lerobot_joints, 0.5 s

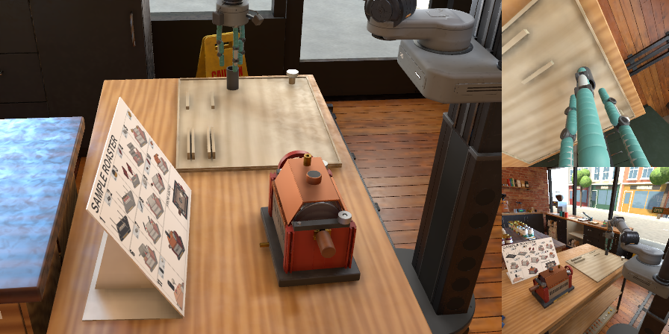R joints 2 40 70 43 -22 78 -75, 592 -349 97, 0 0 -100, 17 -99 0, 54. Torso joints 874. Base. Camera 741 1468 877, -10 -83 -54, -99 11 2
{"j1.pos": 2.2, "j2.pos": 40.4, "j3.pos": 70.5, "j4.pos": 43.4, "j5.pos": -22.0, "j6.pos": 78.4, "j7.pos": -74.5, "grip.pos": 42, "t1.pos": 873.7, "forward.pos": 0.0, "left.pos": 0.0, "turn_left.pos": 0.0}

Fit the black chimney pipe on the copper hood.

{"j1.pos": 1.6, "j2.pos": 41.1, "j3.pos": 73.9, "j4.pos": 43.2, "j5.pos": -20.6, "j6.pos": 74.3, "j7.pos": -73.1, "grip.pos": 43, "t1.pos": 873.7, "forward.pos": 0.0, "left.pos": 0.2, "turn_left.pos": 0.0}
